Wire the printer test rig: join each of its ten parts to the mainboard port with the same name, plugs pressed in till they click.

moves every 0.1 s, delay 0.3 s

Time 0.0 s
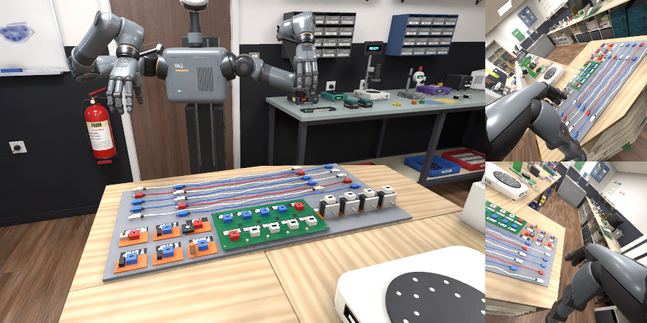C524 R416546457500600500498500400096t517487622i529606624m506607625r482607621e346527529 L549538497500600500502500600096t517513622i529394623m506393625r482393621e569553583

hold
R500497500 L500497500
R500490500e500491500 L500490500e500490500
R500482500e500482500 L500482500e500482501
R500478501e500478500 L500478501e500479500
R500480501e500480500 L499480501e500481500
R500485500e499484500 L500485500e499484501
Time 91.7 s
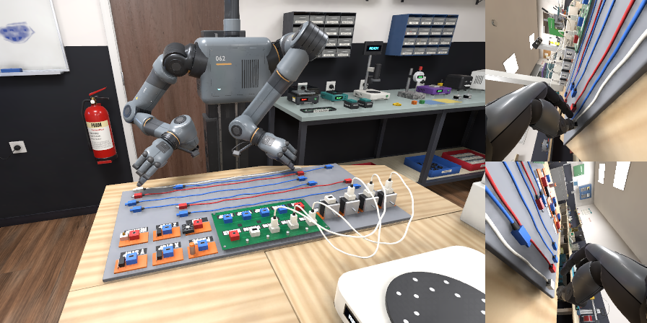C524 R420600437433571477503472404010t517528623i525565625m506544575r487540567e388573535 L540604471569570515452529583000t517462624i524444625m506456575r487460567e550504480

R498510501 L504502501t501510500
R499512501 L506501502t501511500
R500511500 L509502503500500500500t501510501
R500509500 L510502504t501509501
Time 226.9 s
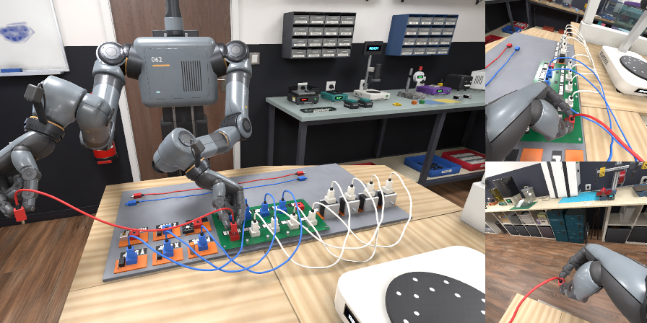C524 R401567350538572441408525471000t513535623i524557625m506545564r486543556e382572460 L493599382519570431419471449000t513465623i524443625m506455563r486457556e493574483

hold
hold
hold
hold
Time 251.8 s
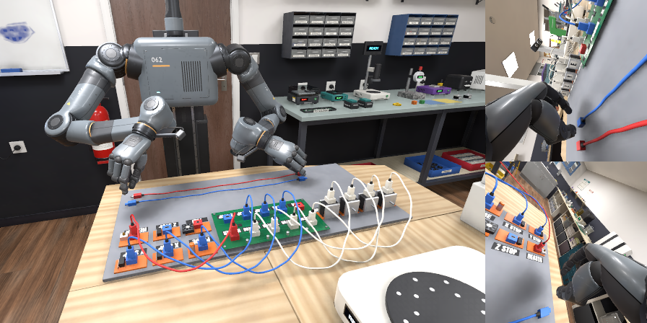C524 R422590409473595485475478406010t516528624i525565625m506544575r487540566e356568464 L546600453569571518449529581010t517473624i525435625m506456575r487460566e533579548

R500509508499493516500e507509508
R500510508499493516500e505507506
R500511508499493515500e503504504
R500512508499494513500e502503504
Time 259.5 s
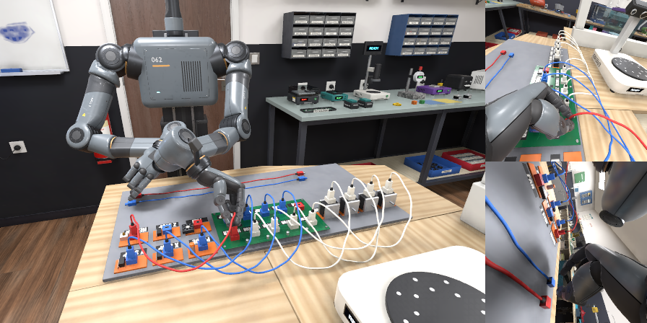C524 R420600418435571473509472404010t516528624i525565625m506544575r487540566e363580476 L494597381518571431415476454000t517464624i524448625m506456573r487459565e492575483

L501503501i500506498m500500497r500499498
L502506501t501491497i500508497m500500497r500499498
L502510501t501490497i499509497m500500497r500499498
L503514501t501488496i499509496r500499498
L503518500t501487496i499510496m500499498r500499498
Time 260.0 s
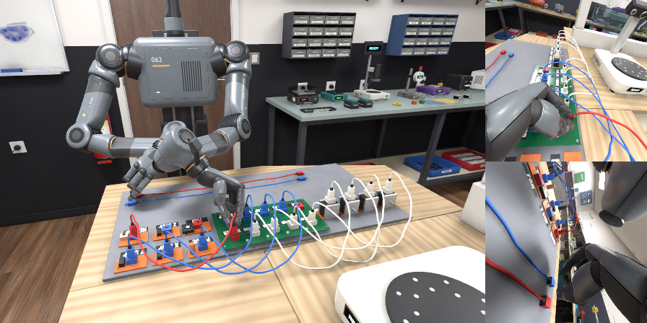C524 R420600418435571473508472404010t516528624i525565625m506544575r487540566e363580476 L494597381518570431415476454000t517464624i524448625m506456568r487459561e492575484

L504521499t501485495i499510495m500499498r500499498
L503523498
L502524498
L502524499
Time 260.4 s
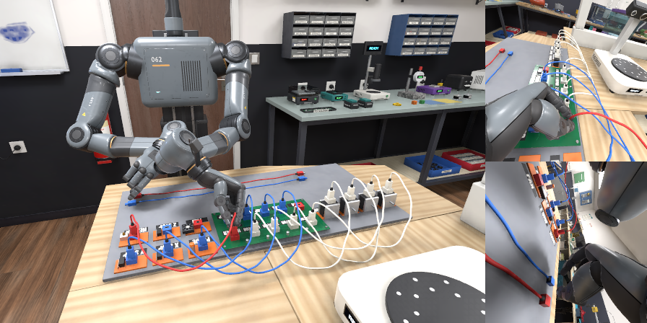C524 R420600419435571473508472404010t516528624i525565625m506544575r487540566e363580476 L495598381518569430414476454000t517465624i524451624m506456565r487458558e492575484

L504524501
hold
L503524500
hold
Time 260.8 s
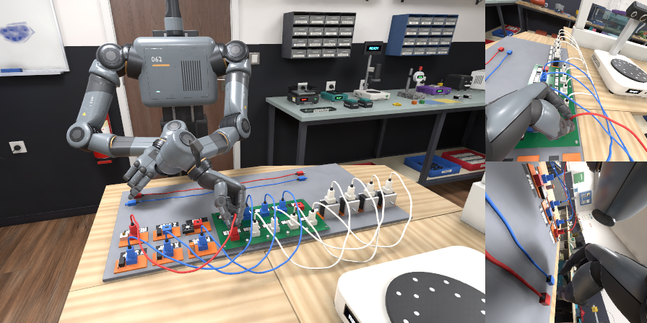C524 R420600419435571473509471405010t516528624i525565625m506544575r487540566e363580476 L495598380518568429414476455000t518466624i524452624m506455564r486457557e492575484

hold
hold
L501517500
L501511500
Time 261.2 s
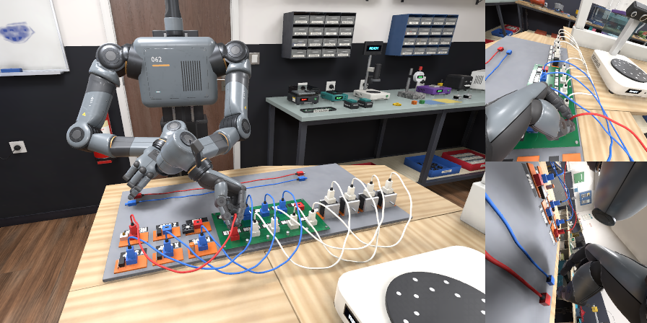C524 R420600419435571473508471405010t516528624i525565625m506544575r487540566e363580476 L495598380518567428414475455000t518466624i524452623m506455564r486457557e492576484

L500505501
L499501502e502499499
L499499502
L499498502t501485496
L499497503t501491497i500504498m500501502r500501502
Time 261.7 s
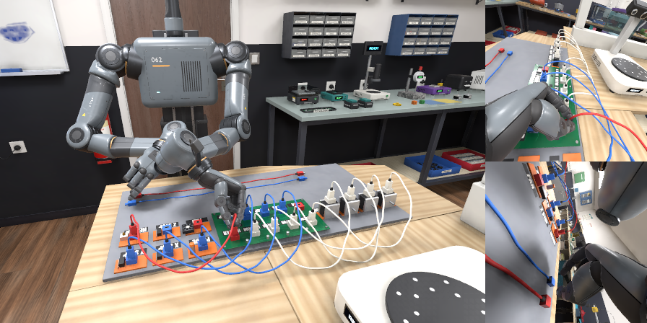C524 R420600419435571473508472404010t516528624i525565625m506544575r487540566e363580476 L495598380518569430414476454000t518466624i524452624m506455564r486457557e492576484

L499497505t501501499i501493500m500500506r500502506
Lt500508500i501486501m500501510r500501507
Lt500508500i501485501m500500509r500501506
Lt500507500m500500505r500501505
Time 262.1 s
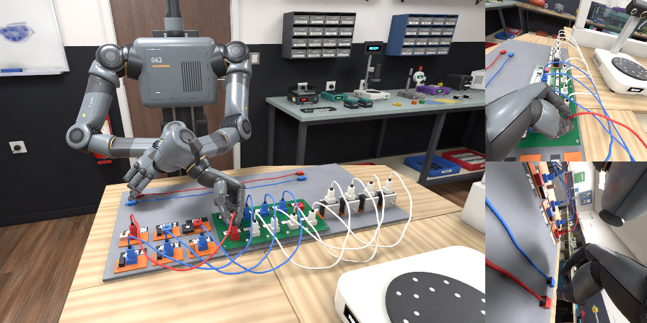C524 R420600418435571473508472404010t516528624i525565625m506544575r487540566e363580476 L494597381518570431415476454000t516464624i524450624m506455564r486457557e492575484

Lt500503500i500496500
hold
Li500501500
L499500499
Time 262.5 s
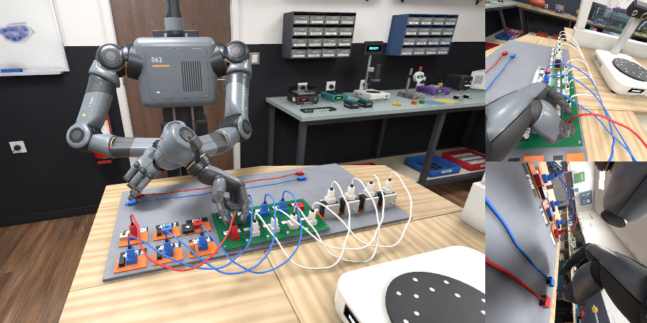C524 R420600418435571473509472404010t516528624i525565625m506544575r487540566e363580476 L494596382518571431415476454008t516471624i525436625m506456574r487459564e492575484

L500501497
L500502497t500494500i499505500
Lt500495500
Lt500495500i499506500
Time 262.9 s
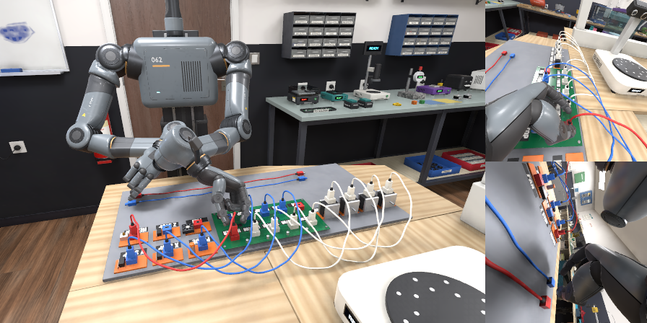C524 R420600418435571473509472404010t516528624i525565625m506544575r487540566e363580476 L494596382518571431415476454011t516473624i525435625m506456575r487460567e492575484

Lt500495500i499506500
Li499506500
Lt500495500i499506500
Lt500495500i499506500
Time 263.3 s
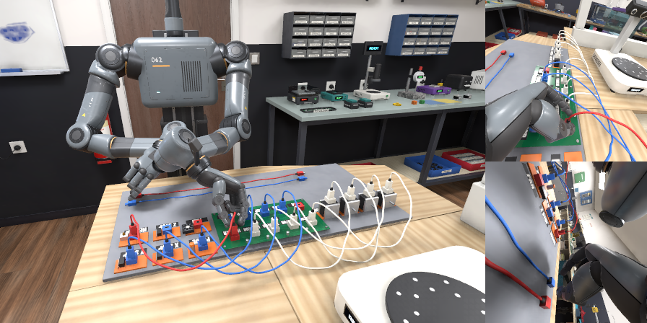C524 R420600418435571473509472404010t516528624i525565625m506544575r487540566e363580476 L494597381518571431415476454004t516468624i525440625m506456575r487460567e492575483

Lt501499499i500503499
Lt501493498i499508497m500500499r500500499
Lt501487496i499513495m500500497r500500497
Lt502483495i499513494
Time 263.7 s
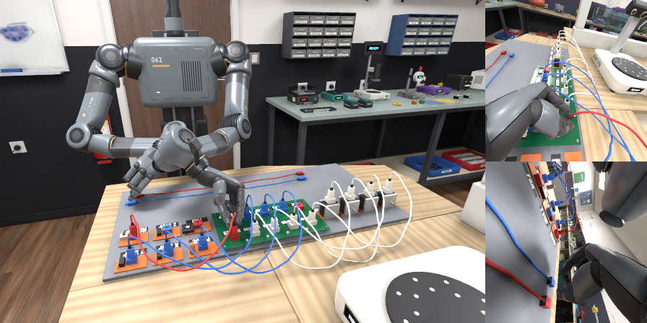C524 R420600418435571473508472404010t516528624i525565625m506544575r487540566e363580476 L494597381518571431415476454000t516464624i524446626m506456575r487460567e492575483

Lm500500497r500500497
Lm500500497r500500497
Lm500500497r500500497
L502502502
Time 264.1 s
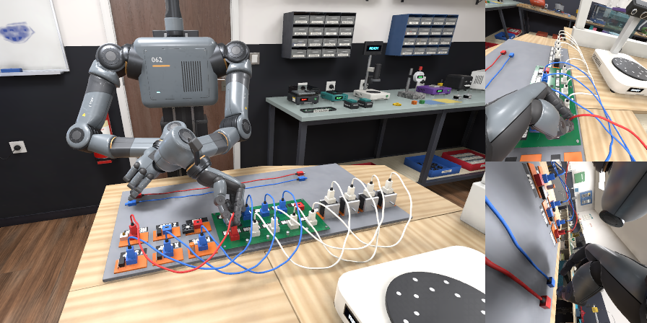C524 R420600418435571473509472404010t516528624i525565625m506544575r487540566e363580476 L494597381518571431415476454000t516464624i524451624m506456572r487460564e492575483

L503504502m500500497r500500497
L503507502
L504511501
L505516501m500500497r500499498
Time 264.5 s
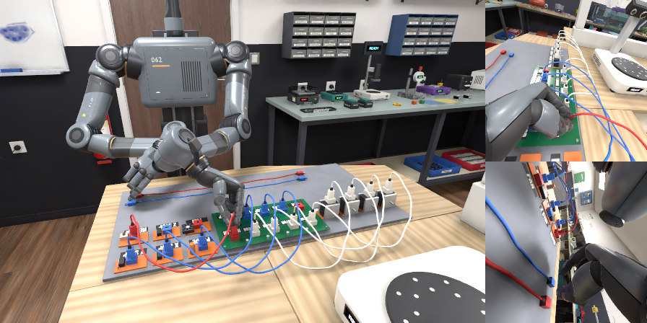C524 R420600418435571473508472404010t516528624i525565625m506544575r487540566e363580476 L494597381518570431415476454000t516463624i524449625m506456569r487460561e492575484

L506520501
R502501498 L506522500
L506525500m500499499r500499499
L505527501
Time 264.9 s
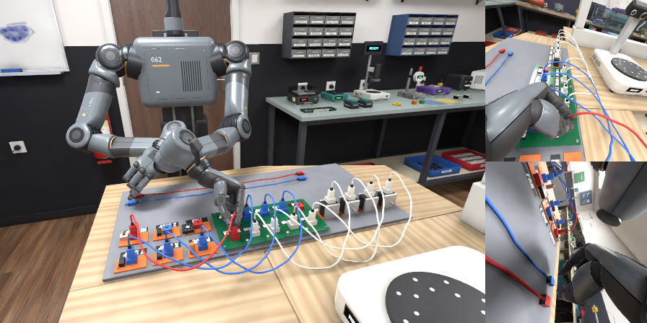C524 R420600419435571473508472404010t516528624i525565625m506544575r487540566e363580476 L494597381518569430414476454000t516464624i524450625m506456566r487460559e492575484

L504527502
L502503496501500500500
hold
R501501497
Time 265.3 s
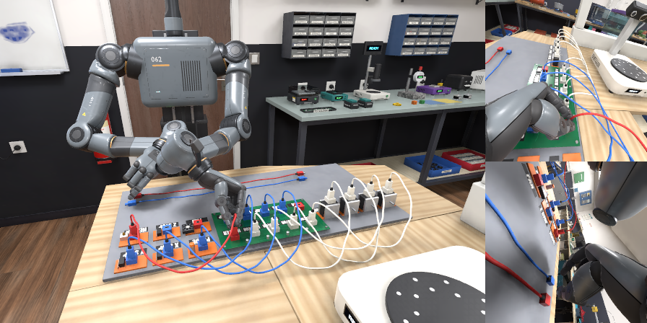C524 R420600419435571473508471405010t516528624i525565625m506544575r487540566e363580476 L495598380518567428414475455000t518466624i524452624m506455564r487458557e493576484

hold
hold
L502504500
L502503499
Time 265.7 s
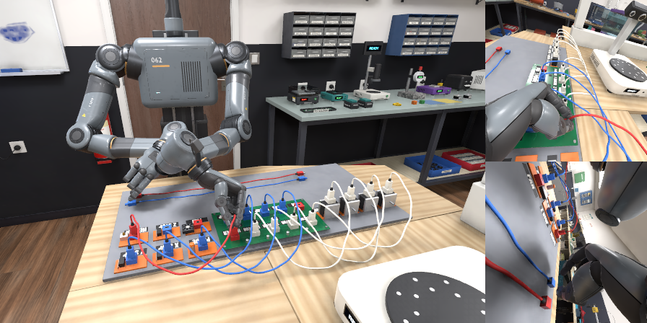C524 R420601418435571473509472404010t516528624i525565625m506544575r487540566e363580476 L495597380517567428414475456000t516464624i524452624m506455564r487458557e492576484

L501502500
L501501500
hold
hold
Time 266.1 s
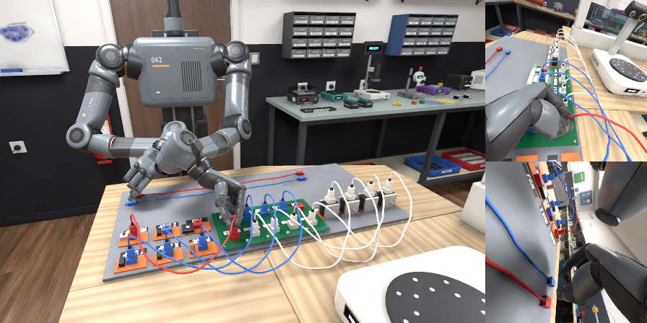C524 R420600418435571473509472404010t516528624i525565625m506544575r487540566e363580476 L495597380517568428414475455000t516464624i524452624m506455564r487458557e492576484

Lr500499500
Lt502490497i500506498m500501502r500500501
Lt502500499i501494500m500500506r500501505
Lt501508500i501485501m500502508r500502508
Lt501509500i502483501m500501508r500501508
Lt500509500i501488500
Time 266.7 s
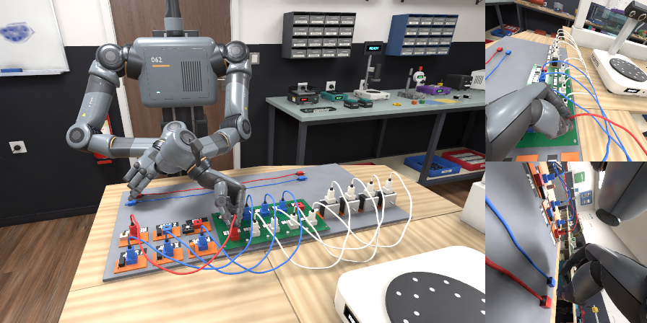C524 R420600418435571473508472404010t516528624i525565625m506544575r487540566e363580476 L495597380517568429414475455000t516464624i524451625m506455565r487458557e492575484

Lt500504500m500499503
Lt500501500r500500501
Lt500499500i500501500m500500501
L499499504i500501500
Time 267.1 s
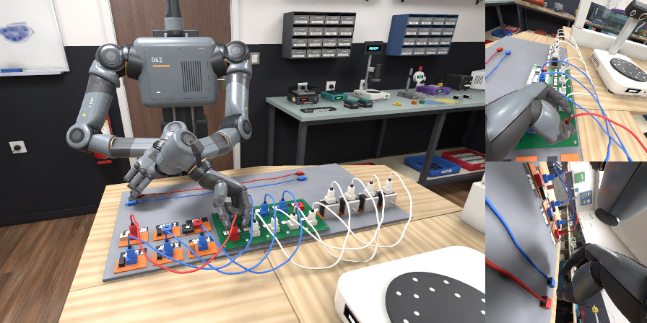C524 R420601418435571473509472404010t516528624i525565625m506544575r487540566e363580476 L495598380518568429414475455009t517472624i525435625m506457573r487460566e492576484

L498499508
L498500506
L499500502
hold
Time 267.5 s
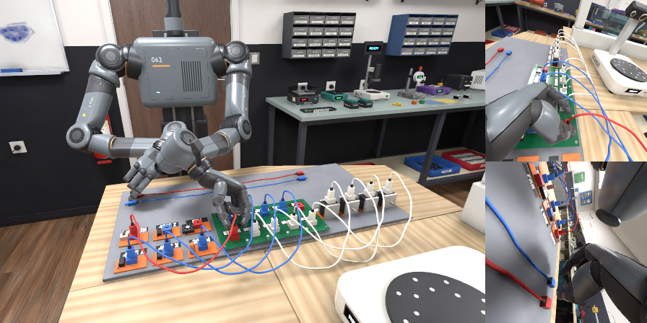C524 R420601418435571473509472404010t516528624i525565625m506544575r487540566e363580476 L495597381518568429414475455010t517473624i525435625m506456575r487460567e492576485

hold
hold
L496496508
L493492516
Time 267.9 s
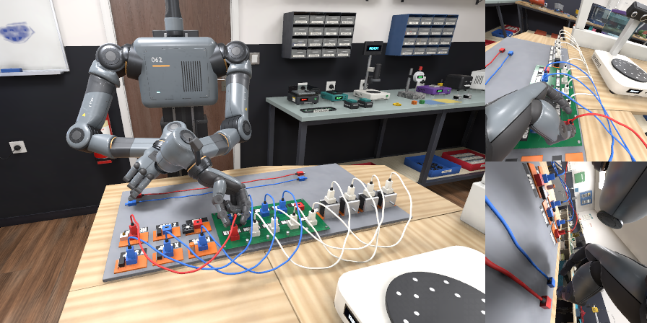C524 R420601418435571473509472404010t516528624i525565625m506544575r487540566e363580476 L494597382518568429414475455010t517473624i525435625m506456575r487460567e492577486

L494490515
L496491510
L498495505
hold
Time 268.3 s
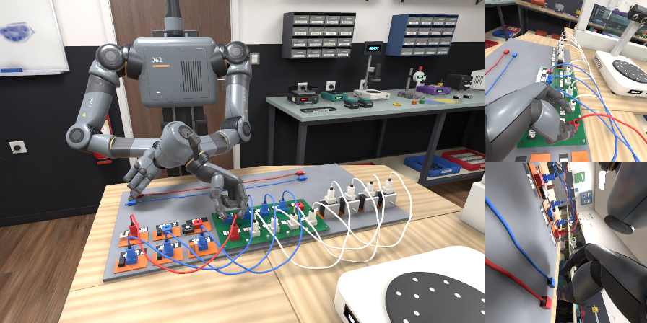C524 R420601418435571473508472404010t516528624i525565625m506544575r487540566e363580476 L492595386518568429414475455010t517473624i525435625m506456575r487460567e492578488

hold
hold
hold
L498492510501502500500
L497484519502505499500
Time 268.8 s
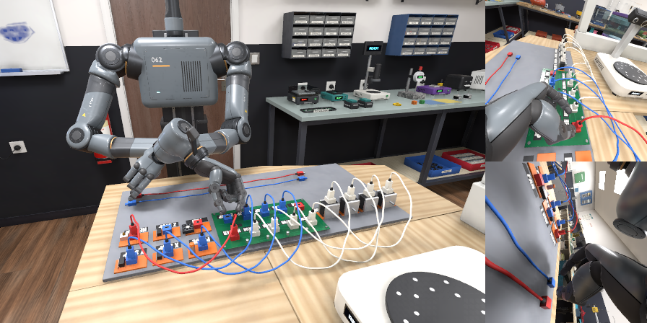C524 R420601418435571473509472404010t516528624i525565625m506544575r487540566e363580476 L492593388518568429414475455010t517473624i525435625m506456575r487460567e492579489

L499482523505510498500e514507513
L503484523508514497500
L509488522509515496500
L513492521509516496500
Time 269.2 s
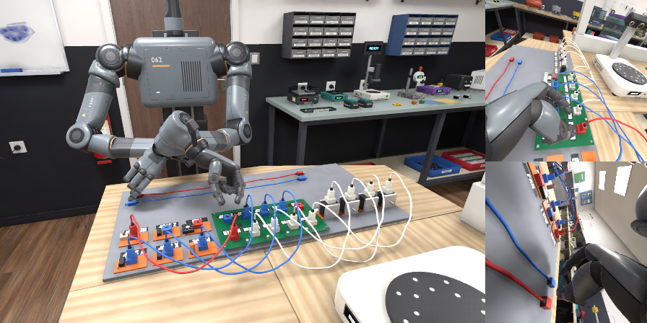C524 R420601418435571473508472404010t516528624i525565625m506544575r487540566e363580476 L491589393514570430411477460010t517473624i525435625m506456575r487460567e493581492

L516495520509515496500
L518496519509515496500
L520498518510515495500
L520499517510514494500e527499514
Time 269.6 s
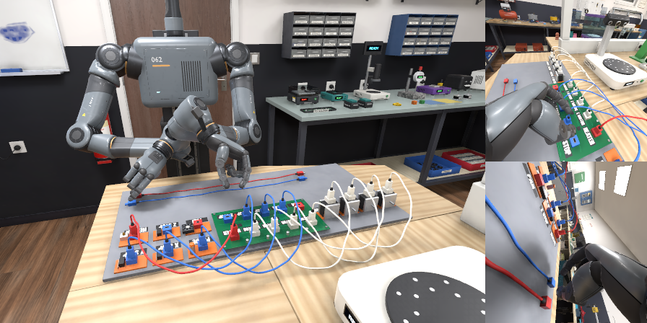C524 R420601418435571473509472404010t516528624i525565625m506544575r487540566e363580476 L495584403503578438403487479010t517473624i525435625m506456575r487460567e502584499

L520500516510514494500
L520500516511514494500
L520500516511513493500
L519500516511513493500
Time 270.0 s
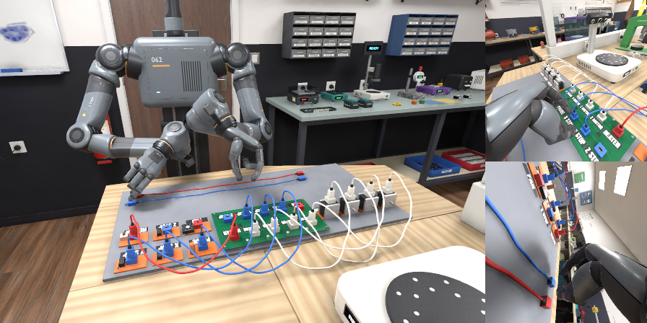C524 R420601418435571473509472404010t516528624i525565625m506544575r487540566e363580476 L503584412497586450400496500010t517473624i525435625m506456575r487460567e513585506

L519500517511513492500
L519499517511512492500
L519500516511511491500e523490512
L519500516511511491500e523488511
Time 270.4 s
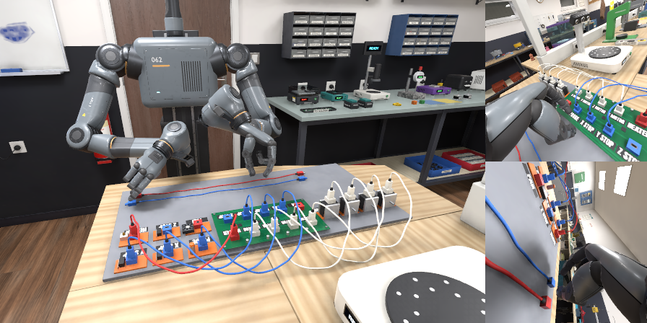C524 R420601418435571473509472404010t516528624i525565625m506544575r487540566e363580476 L512584419497594466402505521010t517473624i525435625m506456575r487460567e523583512

L518500516511511490500
L518500516511510490500
L517500516511510489500
L517501517512509489500
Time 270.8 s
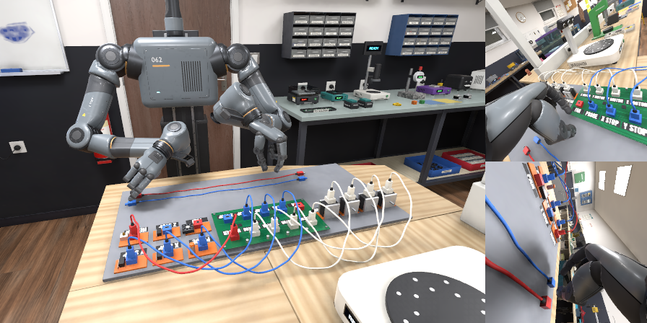C524 R420601418435571473509472404010t516528624i525565625m506544575r487540566e363580476 L520584426504598480408512538010t517473624i525435625m506456575r487460567e533579517

L517501517511509488500
L517501516511508488500
L517503517511508487500
L516505517510508487500
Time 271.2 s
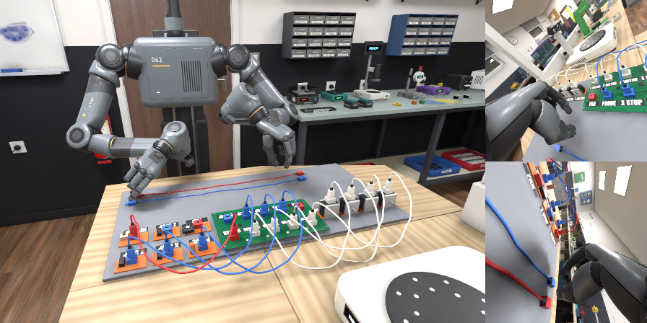C524 R420601418435571473509472404010t516528624i525565625m506544575r487540566e363580476 L529584435521598497419519555010t517473624i525435625m506456575r487460567e541573523

L515508516510507487500e516482513
L514511516510506486500
L513514515509506485500
L511518514509506485500
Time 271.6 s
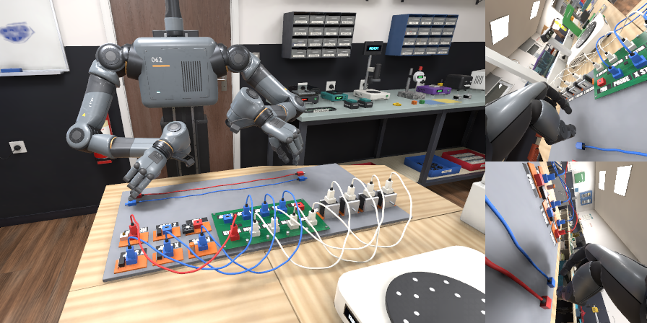C524 R420601418435571473509472404010t516528624i525565625m506544575r487540566e363580476 L536585442538592507430524567010t517473624i525435625m506456575r487460567e548567529

L509521513509505486500
L507522511508505487500
L506520509504503492500
L506516507
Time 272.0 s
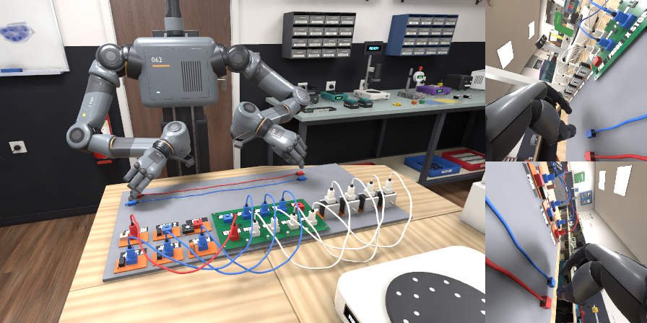C524 R420601418435571473509472404010t516528624i525565625m506544575r487540566e363580476 L543592449561578516444528578010t517473624i525435625m506456575r487460567e553560533

L503509504
hold
hold
R500500500 L500499500
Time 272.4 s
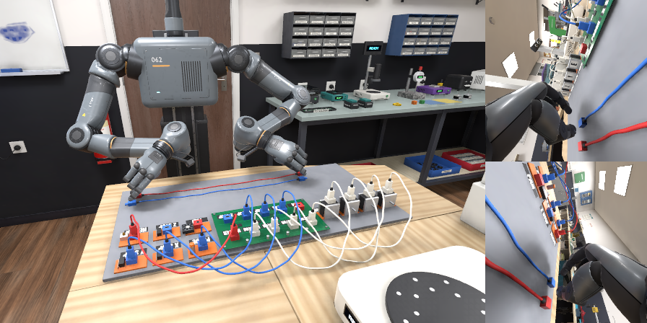C524 R420601418435571473509472404010t516528624i525565625m506544575r487540566e363580476 L546599453569570518449529581010t517473624i525435625m506456575r487460567e554559536

hold
hold
R500505501500499500500 L500505501
R500510501500498500500e498504509 L501510501
R500511500e500506512 L501512500
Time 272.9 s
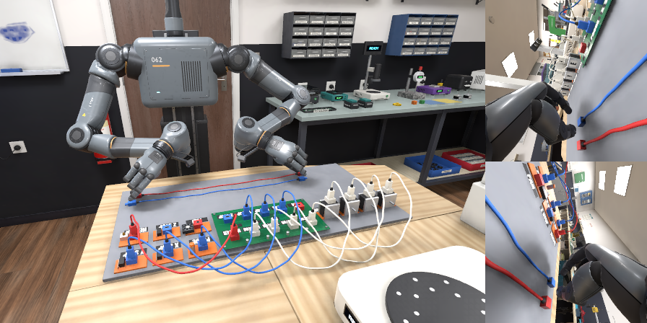C524 R420601418435571473509472404010t516528624i525565625m506544575r487540566e363580476 L546600453569570518449529581010t517473624i525435625m506456575r487460567e554559536

R500510500500499500500e501506510 L500511500
R500508500e501505509 L500508500
R500507500e502504508 L500506500
Rt502499500e501503505 L501505500501500500500
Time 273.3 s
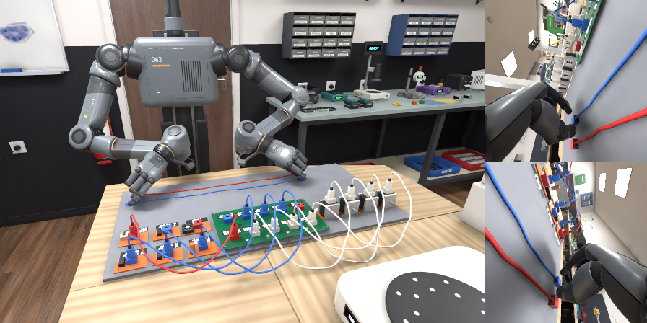C524 R421604418435571472510472405010t516528624i525565625m506544575r487540566e363581479 L546604453569570518449529581010t517473624i525435625m506456575r487460567e553560536

L501504500
Rt504497501 Lt503502500
Rt504501501i500497500 Lt503499501i500502501
Rt503504501i499495500 Lt503497501i500504501
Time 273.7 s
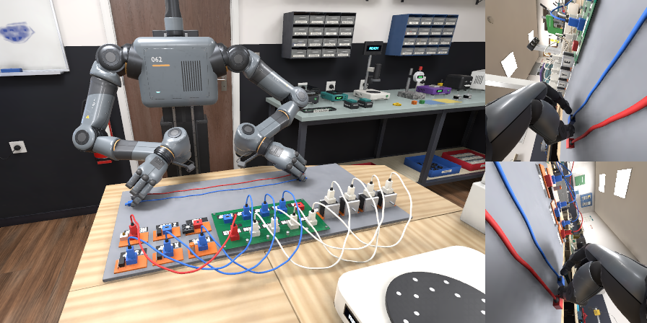C524 R421606419435571472511472405008t514530623i525565625m506544575r487540566e364583481 L546605453569570518449529581008t515471623i525435625m506456575r487460567e553561536

Ri500495500e501503506 Li499505500
Rt503505500i500494500 Lt502495500i499507499
Rt503506500i500494500 Lt502495500i499507499
Rt503502500i500498500 Lt502495500i499504500
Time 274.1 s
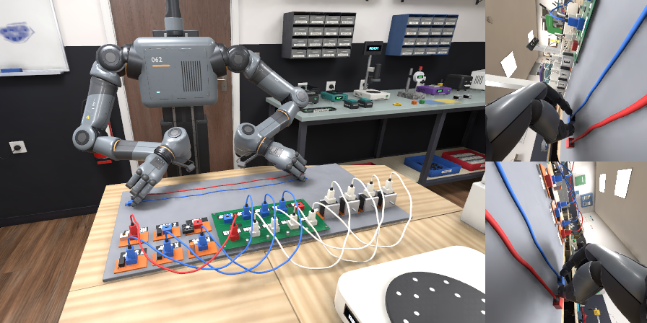C524 R421606419435571472511472405006t514531624i525563625m506544575r487540566e364583482 L546605453569570518449529581006t515469623i525437626m506456575r487460567e553561536

Rt504510497i499491496m500500499r500500499 Lt503491498i499509497m500500499r500500499
Rt505519493i499482491m500500497r500500497 Lt505482493i499517492m500500497r500500497
Rt506526489i498475487 Lt506474489i498525487
Ri498476488m500500497r500500497e501501504 Li498524488m500500497r500500497
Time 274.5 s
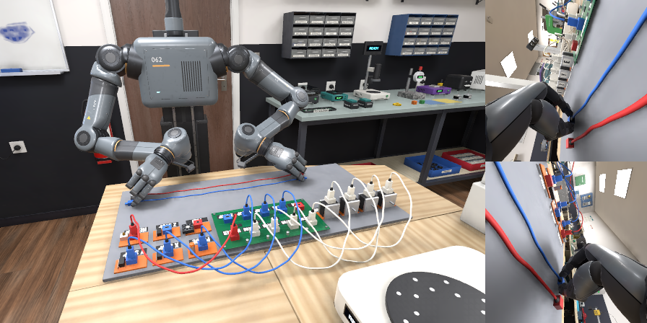C524 R421606419435571472511472405001t514534624i525559626m506544575r487540566e364584483 L546605453569570518449529581001t514467624i524442626m506456575r487460567e553561536

Rm500500497r500500497 L500501500i498525488m500500497r500500497
R500500500t508523491m500500497r500500497e503504508 L500499500m500500497r500500497
R501496500m500500497r500500497e505505509 L499496499m500500497r500500497
R502489501e507505509 L499489499t508479492i498522489m500500497r500500497
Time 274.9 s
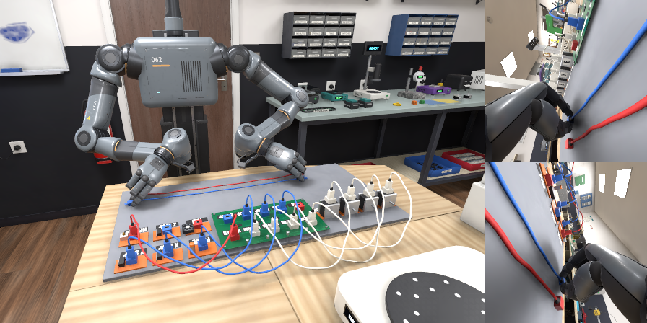C524 R421606418435571472511471405000t512537622i524557624m506544571r487540563e364584484 L546605453569570518449529581000t512464623i524443625m506456571r487460563e553561536

R503484501t508516494i498482492m500500497r500501497e509506509 L497483499t508487496i499515494m500500497
R504483501t508509498i499489496m500500497e512506510 L496482499t508490497i499512495m500500497r500499497e503495496
R504485501m500500497r500501498e513506511 L496485499m500500497e503496495
R503491501m500501498r500501499e510505509 L497491499i499512495m500499498
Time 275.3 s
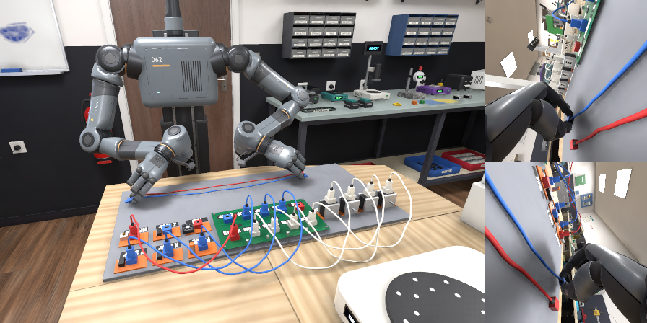C524 R421603418435571472511472405000t511537622i524557624m506544568r487540559e366586487 L546602453569570518449528581000t512464622i524443625m506456567r487459559e553561536

R501496501m500501498r500501499e506503507 Lm500499498r500498499
hold
R500500500t503512496
hold
